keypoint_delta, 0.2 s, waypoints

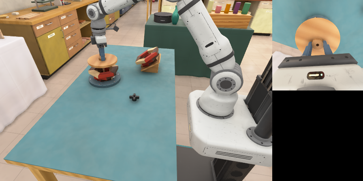R -183 370 814, 0 100 0, 34 0 -94, 38. Base. Camera 513, 0 59 81, 100 0 0

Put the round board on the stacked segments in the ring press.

R500503500512501465487501536 B500500500
